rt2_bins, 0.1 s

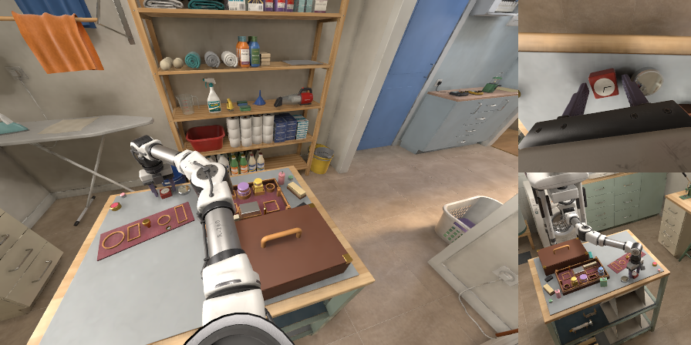R 882 236 34, 0 0 -100, 25 -97 0, 60. Base. Camera 253 -22 569, 75 -20 -62, -26 -97 0

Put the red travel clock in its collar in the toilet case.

0 128 128 128 128 128 128 180 128 128 128
